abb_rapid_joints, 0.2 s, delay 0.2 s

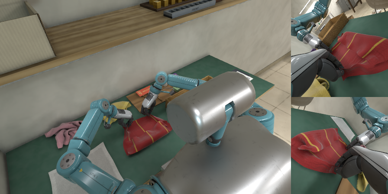R joints 83 27 -66 78 96 -75 -55, 569 -78 38, 8 0 -100, -13 99 -1, 0, tips 16 42 123, 21 56 125, 4 57 124. L joints 88 29 -75 79 102 -69 -55, 566 75 37, 8 0 -100, 12 99 1, 0, tips 15 -44 121, 21 -54 124, 4 -54 123. Torso joints 202. Base. Camera -37 298 794, 64 -38 -66, -55 -83 -6
T_ROB_R: MoveAbsJ [83.3,27.3,-65.8,78.1,95.9,-74.6,-54.9], vmax, fine, tool0;
T_ROB_R: g_MoveTo 0.0;
T_ROB_R: Set_thumb [15.6,41.7,122.7];
T_ROB_R: Set_index [20.9,55.8,124.6];
T_ROB_R: Set_middle [4.1,57.1,124.3];
T_ROB_L: MoveAbsJ [88.2,28.9,-74.6,78.9,101.8,-69.2,-54.5], vmax, fine, tool0;
T_ROB_L: g_MoveTo 0.0;
T_ROB_L: Set_thumb [14.8,-44.0,121.3];
T_ROB_L: Set_index [20.6,-54.5,124.0];
T_ROB_L: Set_middle [4.4,-54.4,123.5];
Set_torso [201.8];
Set_base [0.0,0.0,0.0];

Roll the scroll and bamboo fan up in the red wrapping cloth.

T_ROB_R: MoveAbsJ [83.0,34.8,-67.3,95.2,90.6,-68.2,-42.9], vmax, fine, tool0;
T_ROB_R: Set_thumb [17.6,62.5,112.8];
T_ROB_R: Set_index [20.0,41.1,118.5];
T_ROB_R: Set_middle [4.3,50.1,121.3];
T_ROB_L: MoveAbsJ [89.4,36.3,-76.7,95.6,95.3,-62.0,-42.3], vmax, fine, tool0;
T_ROB_L: Set_thumb [17.8,-60.7,114.3];
T_ROB_L: Set_index [19.7,-39.9,118.2];
T_ROB_L: Set_middle [4.2,-48.1,121.4];
Set_base [0.0,-0.1,0.0];
